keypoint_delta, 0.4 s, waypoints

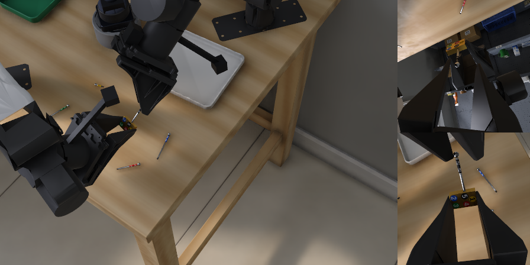R -153 787 503, 50 69 52, 67 7 -74, 30. L -113 750 524, -56 68 -47, 28 -37 -89, 32. Camera 1676, -3 85 53, 100 3 0

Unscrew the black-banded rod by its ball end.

R500500500507500492493499507 L497502502465487521534516482
